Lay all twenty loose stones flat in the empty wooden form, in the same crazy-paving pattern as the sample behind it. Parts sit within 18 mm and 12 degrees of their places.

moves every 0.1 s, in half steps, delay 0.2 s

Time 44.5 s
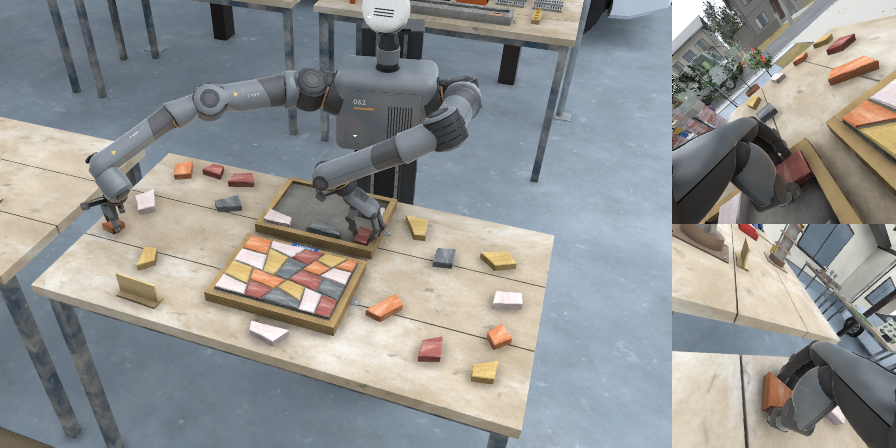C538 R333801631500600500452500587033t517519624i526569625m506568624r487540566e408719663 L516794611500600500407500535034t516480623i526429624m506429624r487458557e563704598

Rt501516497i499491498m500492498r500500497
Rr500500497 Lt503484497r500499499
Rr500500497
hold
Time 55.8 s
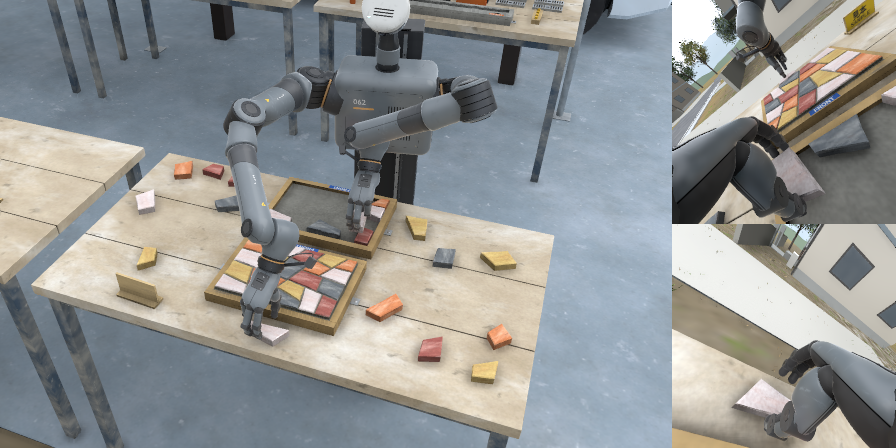C538 R453794525500600500446500416056t517510623i527583625m506583625r487540567e438712624 L509786619501600500531500595065t517497624i527414625m506415624r487458557e576686601

L495502503500502502500
hold
hold
L500498500
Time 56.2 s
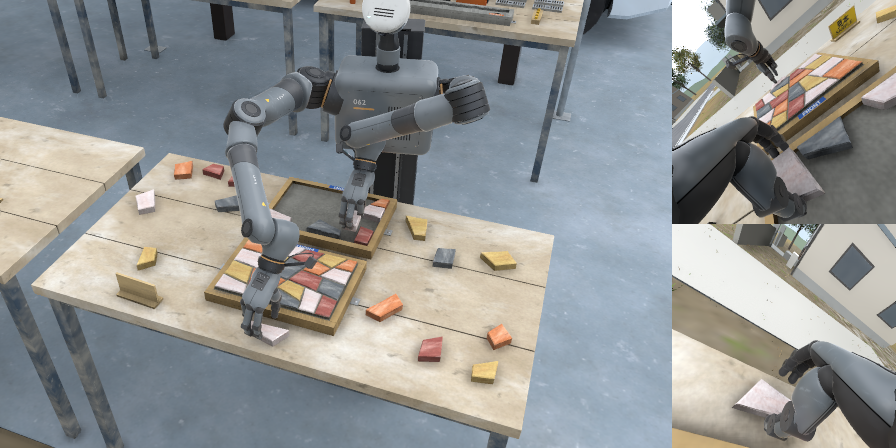C538 R453794525500600500446500416056t517510623i527583625m506583625r487540567e438712624 L507787620500600500534500594065t517497624i527414625m506415624r487458557e574687601

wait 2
R498512500t500506501i500496500m500494500 L501502504500502500500
R498526500500498500500 L502506511500504500500
R498528502t500505500i500496500m500494500 L501506515500504500500
R498520502t500504500i500495500m500494500 L500504512500504500500
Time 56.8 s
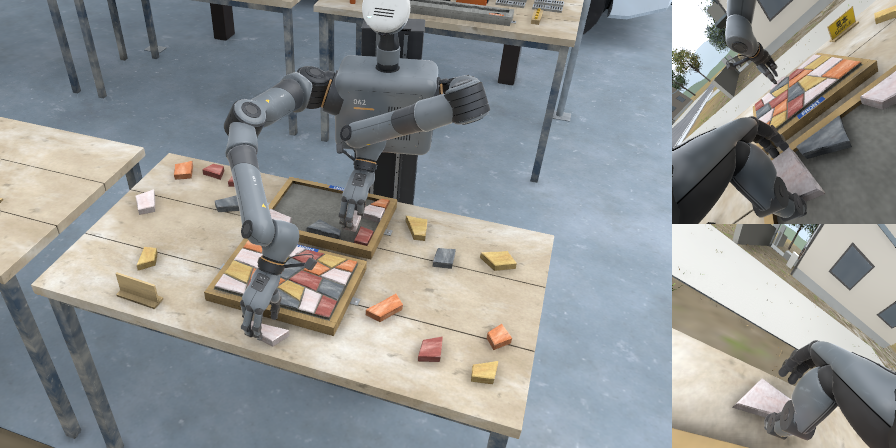C538 R453797525500600500446500416049t517514624i527581625m506579625r487540567e438713623 L508787621500600500536500593065t517497624i527414625m506415624r487458557e574687601

R500514500t500503500i500495500m500494500 L500508508
R502508500t500504500i499495500m500494500 L502512502
Rt500499500i499494500m500494500 L500516500
R500502500i499494500m500499500 L500520500
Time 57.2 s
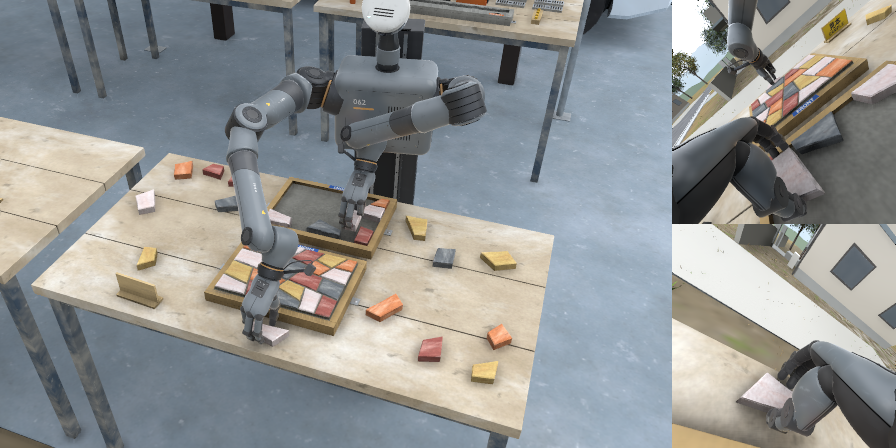C538 R453800525500600500446500416039t517518624i526575625m506572625r487540567e439715623 L508789623500600500537500593065t517497624i527414625m506415624r487458557e572689601

R500502500i499494499 L499518496
Ri499494499m500500499 L498514491
Rt500506499i500498499m500496499 L498506491
Rt501513498i500496499m500493498r500500498 L498502491
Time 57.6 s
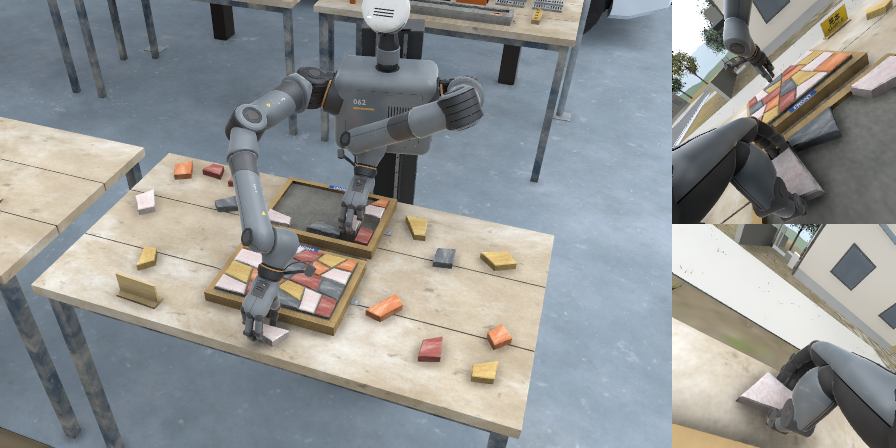C538 R453801525500600500446500416037t517516624i526569625m506570625r487540567e439715623 L507793622500600500537500593065t517497624i527414625m506415624r487458557e570691600

Rt501518497i499493499m500492498r500500497 L498500489
Rr500500497 L498500489
Rt502517497i499491498m500492498r500500497 L498498491
Rr500500497 L498498491
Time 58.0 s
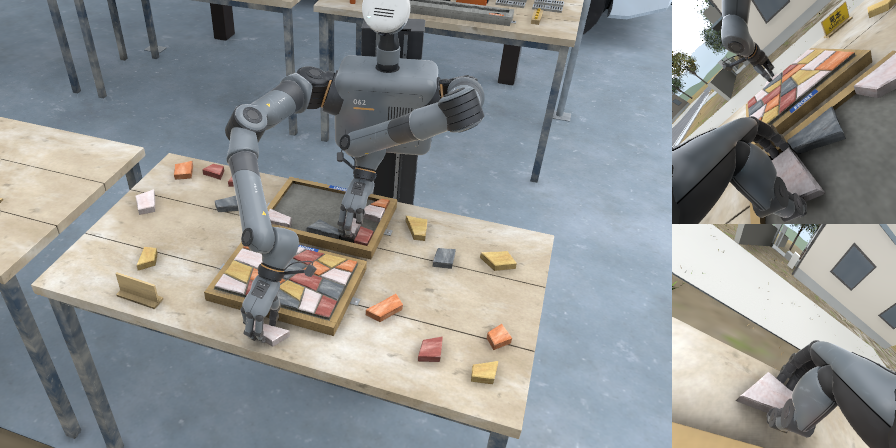C538 R453801525500600500446500416034t516518624i525569625m506568624r487540564e439715623 L507794620500600500537500593065t517497624i527414625m506415624r487458557e571691600

Rr500500497 L498500489t500483499r500499499
Rt502518497r500500497 L498500489
L498500491
Rr500501497 L498500491
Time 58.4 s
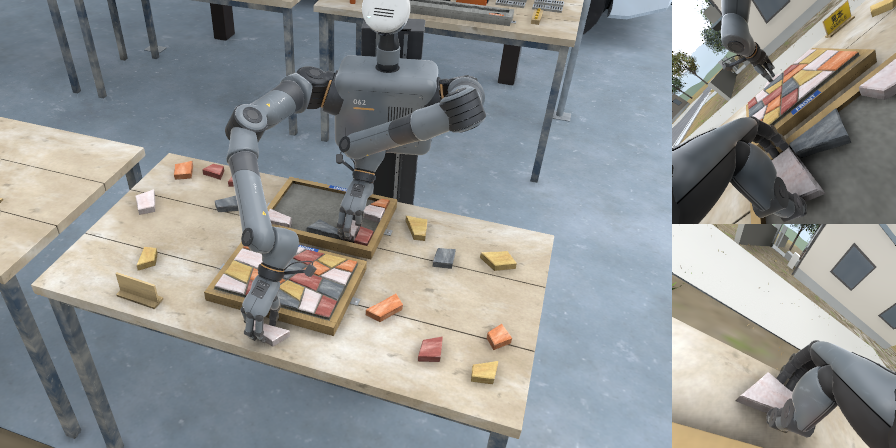C538 R453801525500600500446500416033t517518624i525568625m506567625r487540561e439715623 L506794618500600500537500593065t516497624i527414625m506415624r486457557e572691600

L498500491
L498498491
Rr500501499
L500498498
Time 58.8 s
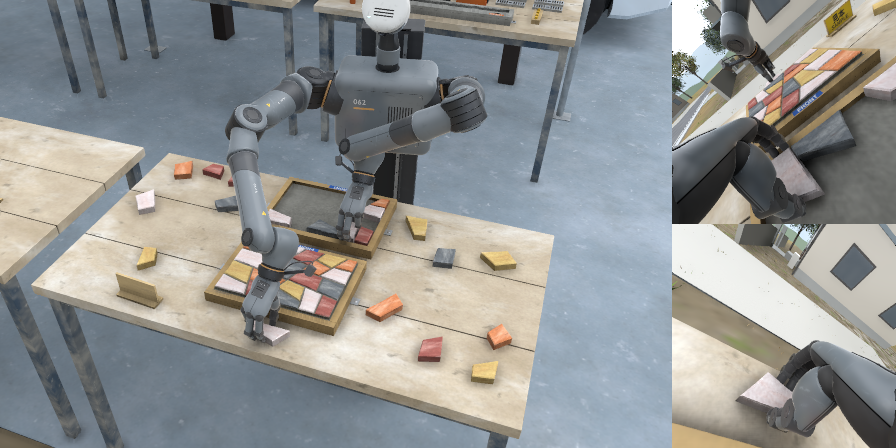C538 R453801525500600500446500416033t517518624i525568625m506567625r487541557e439715623 L506794616500600500537500593065t516497623i527414625m506415624r486457556e573691599

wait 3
Lt501492501i500504500m500504500
Lt500501500i500501500m500501500
L500494500i500499500m500499500
R500496500 L500488500t500501500i500498500m500498500
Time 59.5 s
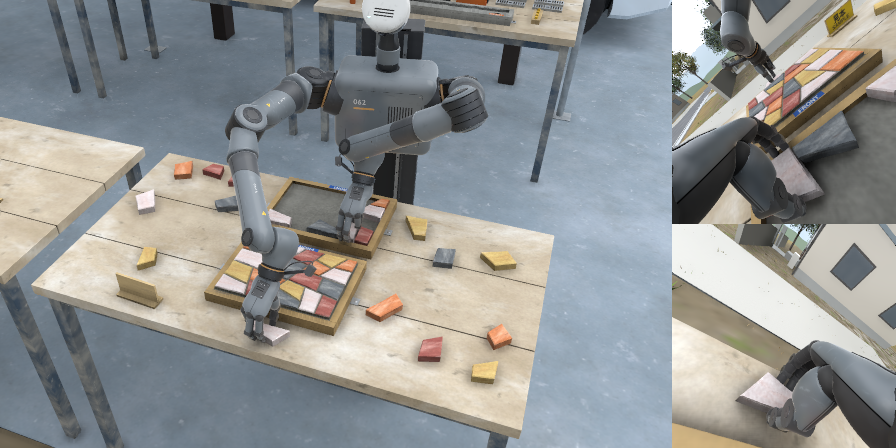C538 R453801525500600500446500416033t517518624i525568625m506567625r486542557e439715623 L506794615500600500537500593066t516497623i527414625m506414625r486457556e573691599

R500482500 L500476502t500501500i500497500m500497500
R502466502 L502470500t500503500i500495500m500494500r500501502
R511452516500498500500 L514476489500498498500t501504500i501492500m500492500r500501505
R520444534 L531488476500496498500r500501505
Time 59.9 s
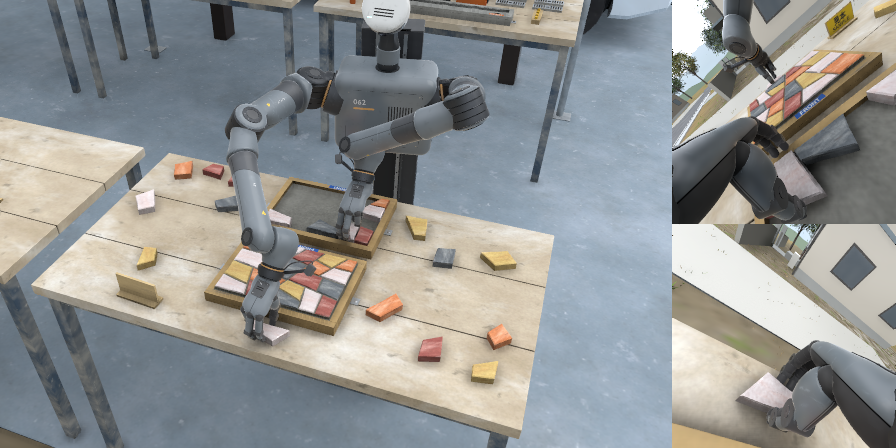C538 R453799525500600500446500416033t517518624i525568625m506567625r486542557e438713624 L506791615500600500537500593071t516499623i527412625m506412625r486457556e575688600

R532442555500494500500 L553496455500490500500t501501500r500501505
R543450573502492500500 L571498440500486500500r500501505
R551468585502490500500 L580498432500486500500r500501504
R554488590500490500500e477462536 L585500429500486500500r500501503
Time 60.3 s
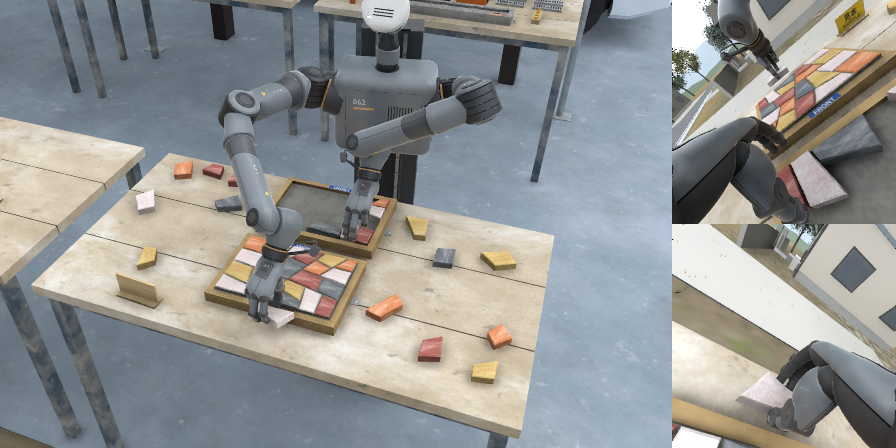C538 R458787534500600499449499414033t517518624i525568625m506567625r486542557e432703630 L514788608500600500532500595081t517503623i528405625m506405625r487459563e588686601

R552498591502490500500e482468531 L585500427500484500500
R552500591502490500500e482476529 L584500427500484500500
R552500591502490498500e484478528 L584500427500484500500
R552500591502490498500 L583498429500484500500
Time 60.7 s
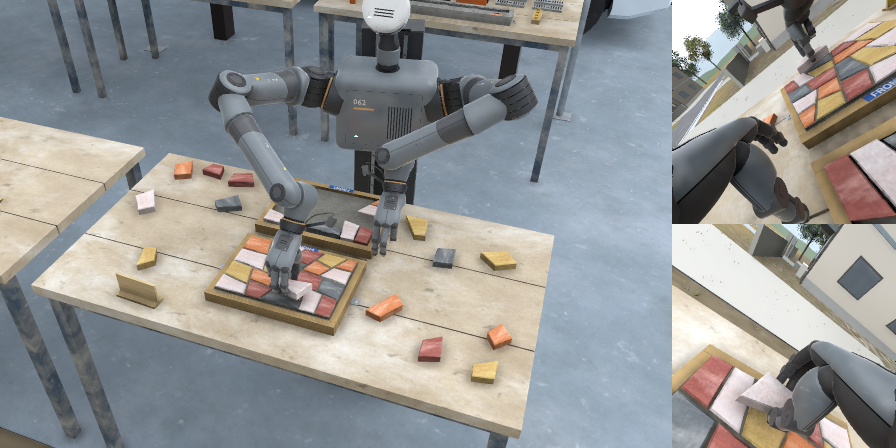C538 R469785553499600499456499410033t517518624i525568625m506567625r486542557e427696638 L532788592500600500521500598081t517503623i528405625m506405625r487460566e609685606

R552500591502490500500 L583498429500484498500
R553500592502490500500 L585500427500484498500e554502535
R552498591502490500500 L585500427500484500500e548504534
R550498589500492500500 L583498429498484500500e543508531
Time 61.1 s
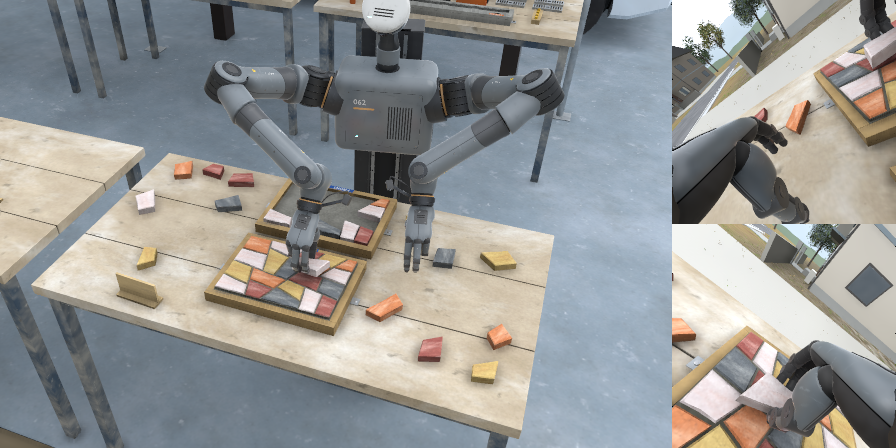C538 R479785571500600499462499408033t517518624i525568625m506567625r486542557e425693641 L548788578500600501511500599081t517503623i528405625m506405625r487460566e622686612

R552500591500492500500 L585500429498484500500e538514526
R554500590502490500500 L584500427500484500500e540526524
R553498586502490500500 L584500427500484498500
R549500585502490500500 L585500427500484498500
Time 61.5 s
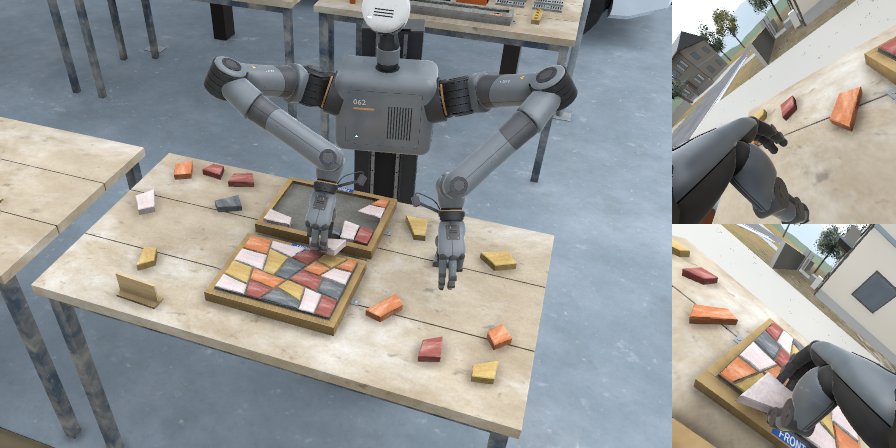C538 R491784593500600499469499405033t517518624i525568625m506567625r486542557e427691641 L569788560500600500498500600081t517503623i528405625m506405625r487460566e634689620

R539504573502492500500 L585498427500484500500
R528506554502494500500 L583500429500484500500
R518506532i499492498m500492496r500501500 L583500429498484500500
R511506516 L584500427498486500500
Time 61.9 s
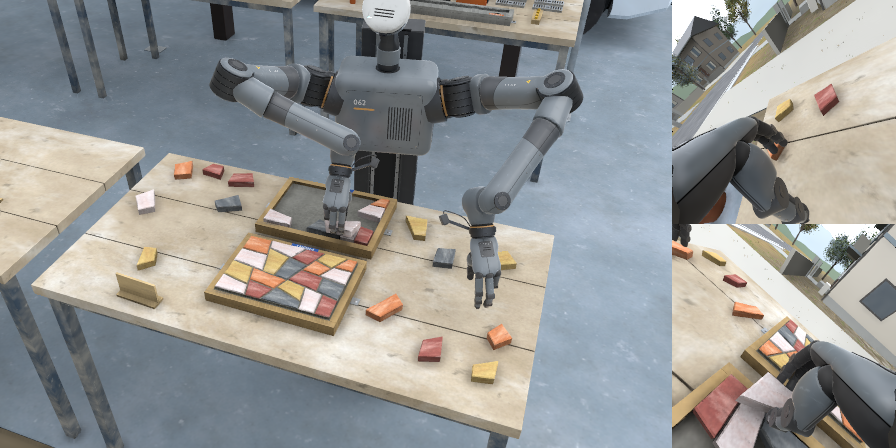C538 R501785610500600500475499403033t517518624i525568625m506567625r486542557e432691636 L587788543500600501485499599081t517503623i528405625m506405625r487460566e637693622

R505502507500498498500 L581506428500486500500
L576512431500486500500e487520475
L564516445498488500500e485518475
L549518457498490500500
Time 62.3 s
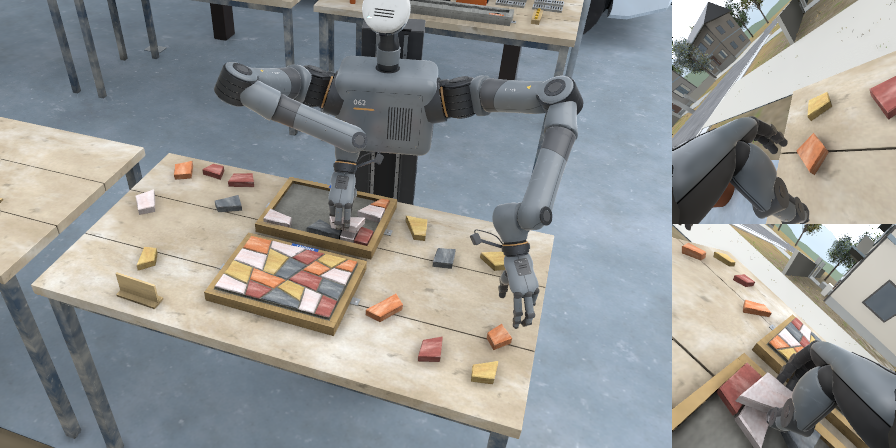C538 R503786613500600500477500403033t517518624i525568625m506567624r486543557e433691635 L606789527500600501474499597081t517503623i528405625m506405625r487460566e635697618

R500500500 L530514473498494500500
L515506487
L505500495498498500500
hold
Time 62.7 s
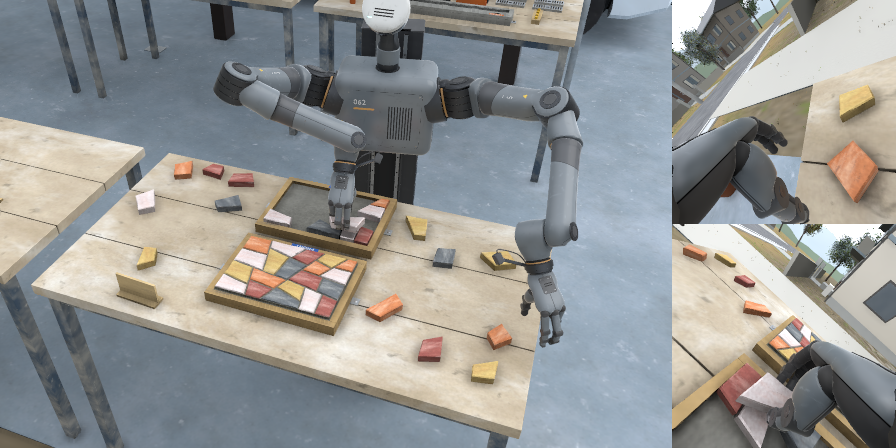C538 R503786613500600500477500403033t517518624i525568625m506567624r486543557e433691635 L615792519500600501469499595081t517503623i528405625m506405625r487460566e634700615

hold
hold
B499500499
B494500491
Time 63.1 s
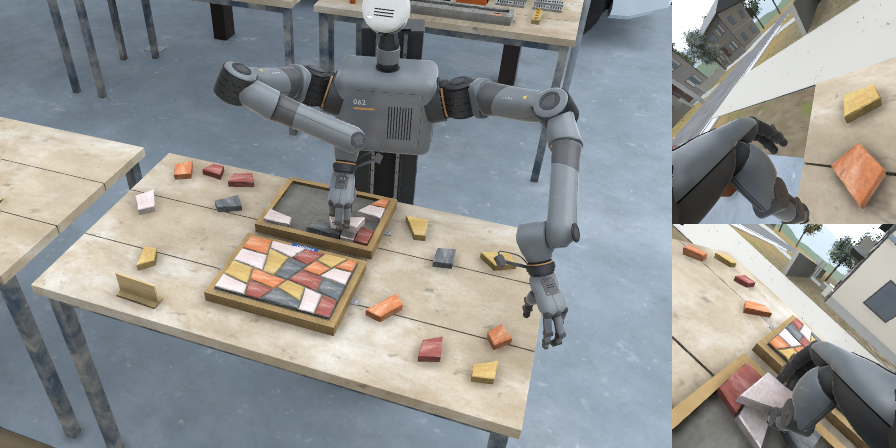C538 R503786613500600500477500403033t517518624i525568625m506567624r486543557e433691635 L615792518500600500468500595081t517503623i528405625m506405625r487460566e633700615

B483500476
L497496504 B471501458
R496496509 L495492507 B462502443
B456503434
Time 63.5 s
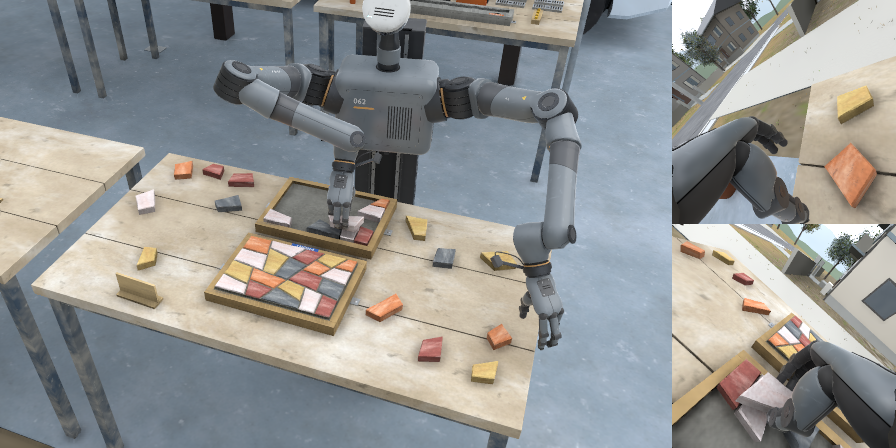C538 R501786618500600501473501404033t517518624i525568625m506567624r486543557e430691648 L609793519500600501472499596081t517503623i528405625m506405625r487460566e629700615

Rt500517497m500492498 L497496504 B453503433
B454503436
B459502443
B467502453
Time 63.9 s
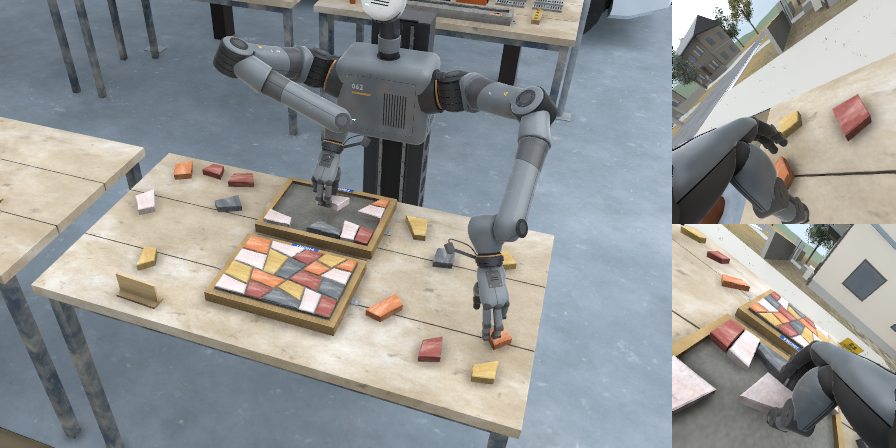C538 R490786647500600500454500411033t516518624i525568625m506568624r486543557e427691690 L576792528500600500492500600081t517503623i528405625m506405625r487460566e616700617

B477501468
L501504496 B488501485
R501500494 L505504495
Rt502517497
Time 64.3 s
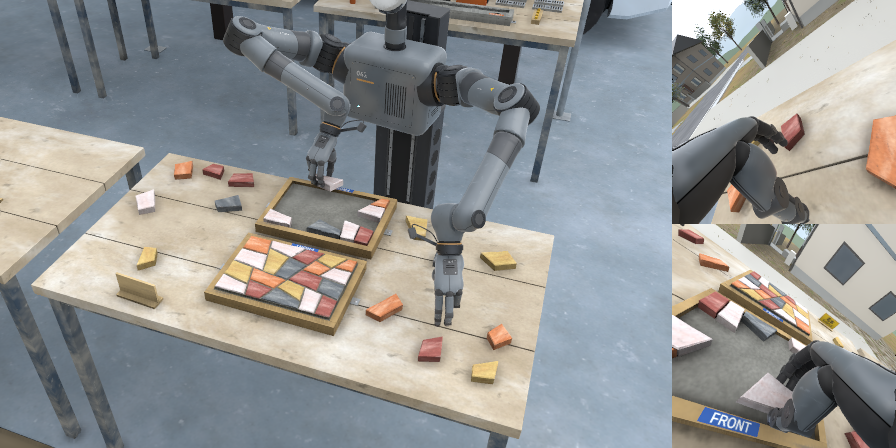C538 R487786666500600499444500417033t516518624i525568625m506568625r486543557e429691711 L557792537500600500504500600081t517503623i528405625m506405625r487460566e609700619

hold
hold
R499498504
hold
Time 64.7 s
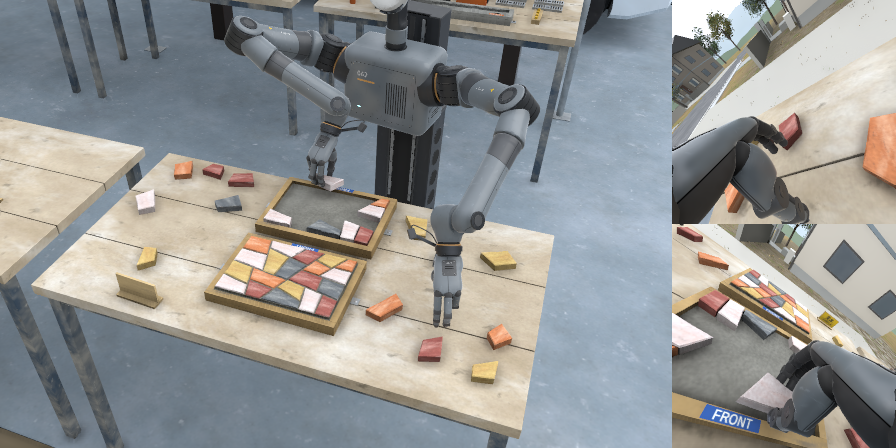C538 R488786665500600500444500417033t516518624i525568625m506568625r486543557e430691711 L559793536500600500504500600081t517503623i528405625m506405625r487460566e610700620

hold
hold
hold
B500500500
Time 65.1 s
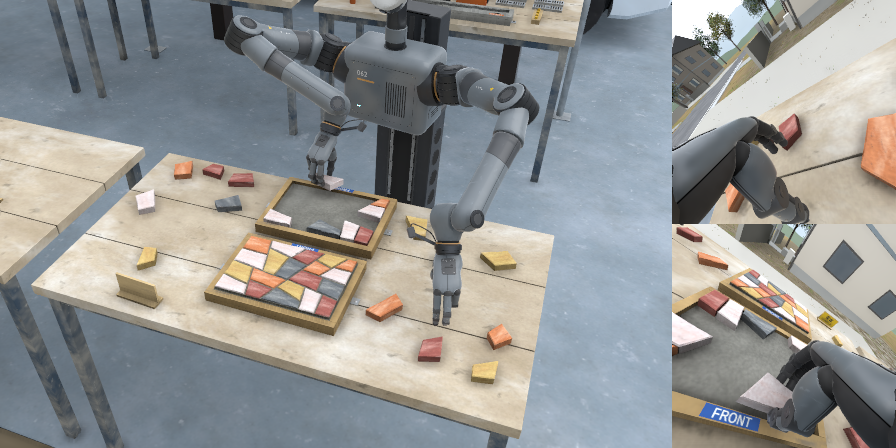C538 R488786665500600500443500418033t516518624i525568625m506568625r486543557e430691711 L558792537500600500504500600081t517503623i528405625m506405625r487460566e610700620

hold
hold
hold
hold
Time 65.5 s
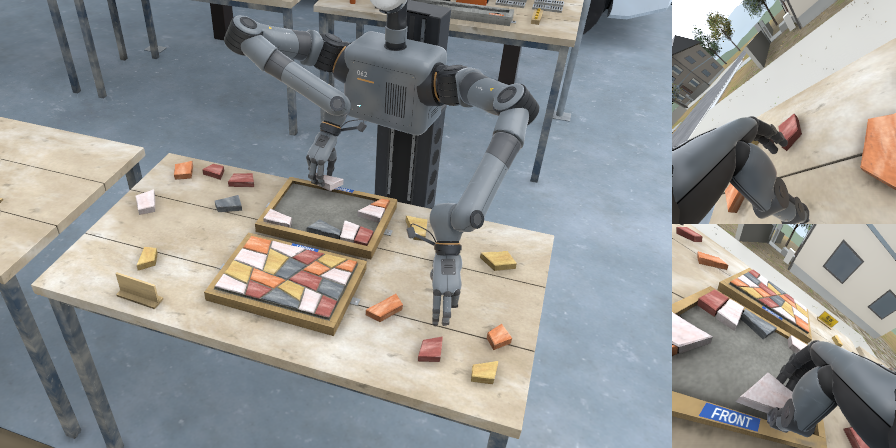C538 R488786666500600500443500418033t516518624i525568625m506568625r486543557e430691711 L558792537500600500504500600081t517503623i528405625m506405625r487460566e610700620

R500500500
R501504494500496500500t503517497
R500510490500494500500
R500512492
R500512498
R500512500
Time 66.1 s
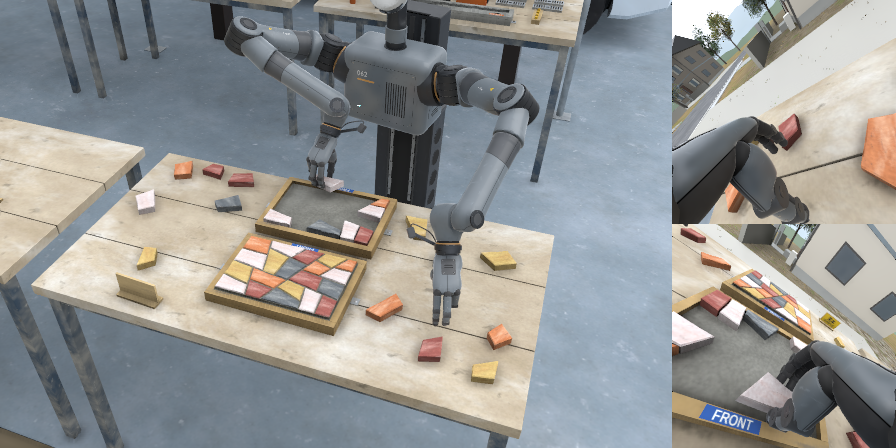C538 R488787664500600500445500416033t517518624i525568625m506567625r486543557e430692710 L558792537500600500504500600081t517503623i528405625m506405625r487460566e610700620

R500512502
R500516500
R500522500
R502520502
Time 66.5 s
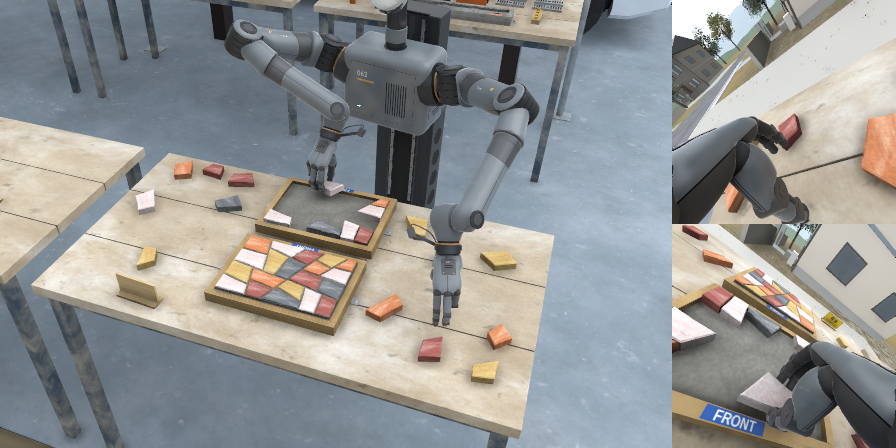C538 R488791664500600500446500416033t517518624i525568625m506567625r486543557e430694708 L558792537500600500504500600081t517503623i528405625m506405625r487460566e610700620

R501514506
R501508506
R501504506
R501502504
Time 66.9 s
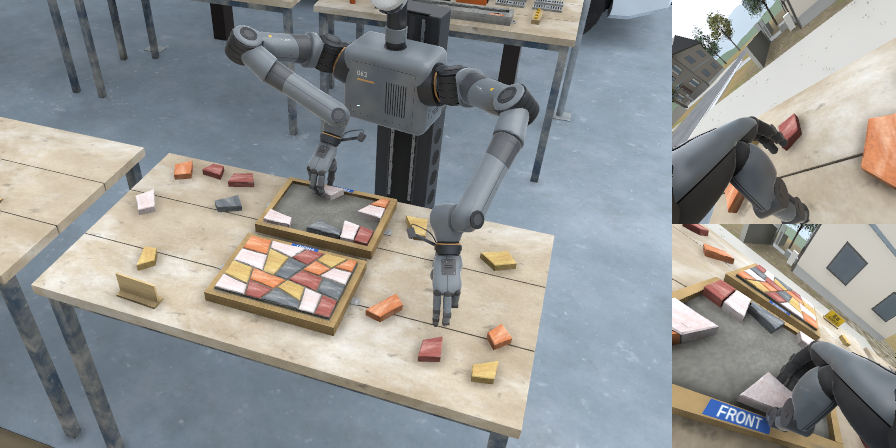C538 R488795664500600500446500416033t517518624i525568625m506567625r486543557e430697706 L558792537500600500504500600081t517503623i528405625m506405625r487460566e610700620

Rt500517497m500492497
hold
hold
Rt500509498i500496499m500496498 L496482481t500496500i500504500m500504500
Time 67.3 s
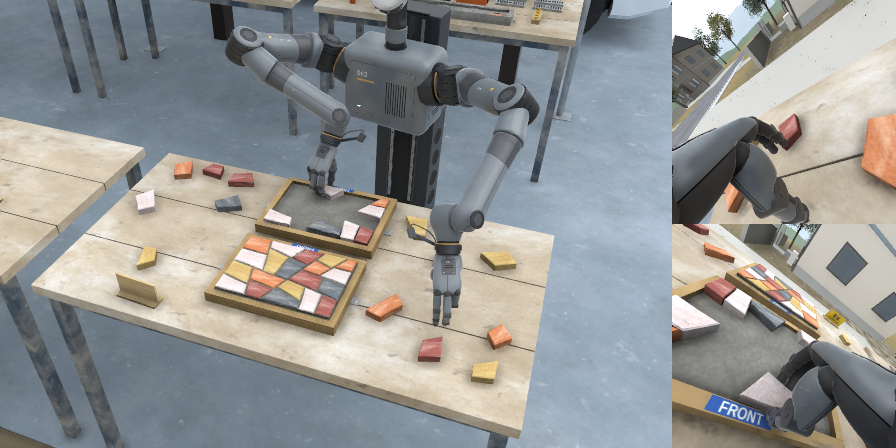C538 R488795665500600500446500416033t517518624i525568625m506567625r486543557e430697706 L558792537500600500504500600081t517503623i528405625m506405625r487460566e610700620

R500500502t501500500i500500501m500499500 L488470457t500494501i500501500m500502500
R500496502t500499500i500501500m500501500 L482484427t500497500
R498490502t500498500i500501500m500501500 L477508408t500497500i500501500m500501500
R493478503500506500500t500498500i500502499m500502499 L476518412t500492500i500504500m500504500r500500498
